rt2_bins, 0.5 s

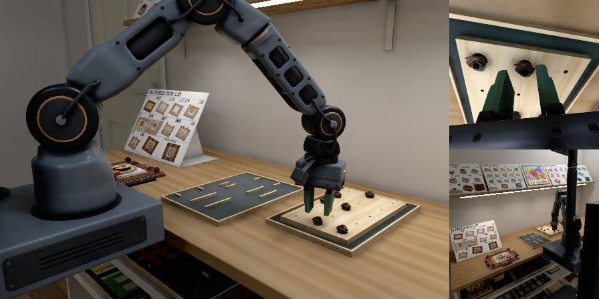R 485 -247 861, 0 0 -100, -33 94 0, 30. Base. Camera -180 -663 1165, 66 71 -22, 73 -68 -1

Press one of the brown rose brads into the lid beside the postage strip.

0 129 128 107 128 128 128 174 128 128 128
